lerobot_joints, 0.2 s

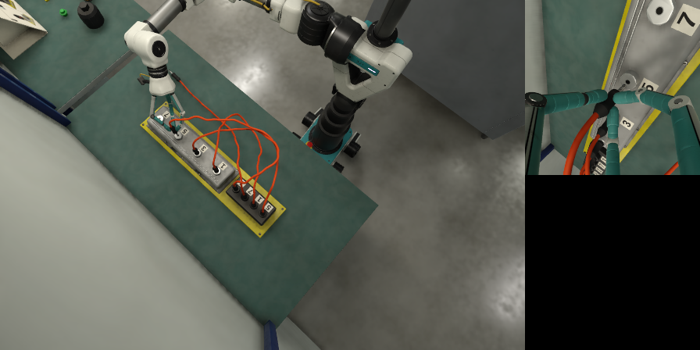R joints 103 86 -95 90 -70 68 15, 572 -436 136, 42 34 -84, -90 30 -32, 11, tips 0 -14 197, 6 4 196, -12 7 198. Torso joints 305. Camera 717 91 1141, -19 -15 -97, -61 79 0
{"j1.pos": 102.8, "j2.pos": 86.2, "j3.pos": -94.8, "j4.pos": 90.4, "j5.pos": -70.3, "j6.pos": 67.5, "j7.pos": 14.9, "grip.pos": 6, "thumb_x.pos": 0.0, "thumb_y.pos": -13.9, "thumb_z.pos": 197.1, "index_x.pos": 6.4, "index_y.pos": 4.1, "index_z.pos": 196.4, "middle_x.pos": -11.6, "middle_y.pos": 7.4, "middle_z.pos": 198.1, "t1.pos": 305.2}

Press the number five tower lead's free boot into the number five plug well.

{"j1.pos": 102.4, "j2.pos": 86.4, "j3.pos": -94.9, "j4.pos": 91.3, "j5.pos": -71.7, "j6.pos": 66.5, "j7.pos": 15.2, "grip.pos": 4, "thumb_x.pos": -1.0, "thumb_y.pos": 5.6, "thumb_z.pos": 190.4, "index_x.pos": -3.4, "index_y.pos": 1.7, "index_z.pos": 193.4, "middle_x.pos": 10.3, "middle_y.pos": -17.6, "middle_z.pos": 183.1, "t1.pos": 305.2}
